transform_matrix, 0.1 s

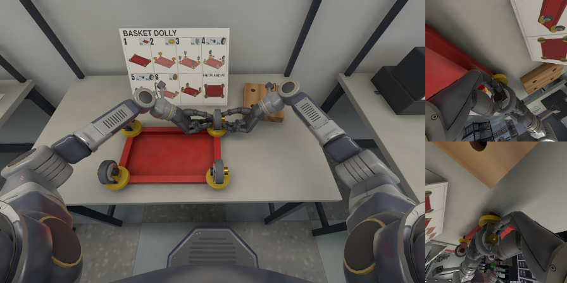R 533 -47 85, -1 100 -1, -24 -1 -97, 24, tips 16 26 125, 23 65 124, 6 65 124, -9 40 60, -22 39 54. L 534 13 86, 1 -100 0, -5 0 100, 18, tips 13 -30 124, 24 -63 125, 6 -64 125, -10 -43 56, -22 -41 51. Base. Head 0 57. Camera 104 -1 599, 54 0 -84, 0 -100 0
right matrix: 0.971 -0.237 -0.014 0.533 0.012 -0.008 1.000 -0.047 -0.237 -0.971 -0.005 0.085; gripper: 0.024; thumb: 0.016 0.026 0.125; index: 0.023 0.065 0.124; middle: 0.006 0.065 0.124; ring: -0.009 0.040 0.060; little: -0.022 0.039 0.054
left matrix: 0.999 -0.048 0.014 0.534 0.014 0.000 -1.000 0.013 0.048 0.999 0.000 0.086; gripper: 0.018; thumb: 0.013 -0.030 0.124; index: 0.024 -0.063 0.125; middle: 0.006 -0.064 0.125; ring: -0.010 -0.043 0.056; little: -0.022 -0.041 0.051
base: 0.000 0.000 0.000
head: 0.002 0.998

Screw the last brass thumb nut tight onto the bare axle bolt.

right matrix: 0.977 0.213 -0.011 0.534 0.011 0.002 1.000 -0.046 0.213 -0.977 0.000 0.085; gripper: 0.025; thumb: 0.015 0.026 0.124; index: 0.023 0.066 0.124; middle: 0.006 0.066 0.125; little: -0.021 0.039 0.054
left matrix: 0.945 0.328 0.014 0.534 0.014 0.005 -1.000 0.013 -0.328 0.945 0.000 0.086; gripper: 0.004; thumb: 0.016 -0.045 0.119; index: 0.023 -0.057 0.123; middle: 0.006 -0.057 0.123; little: -0.021 -0.041 0.051
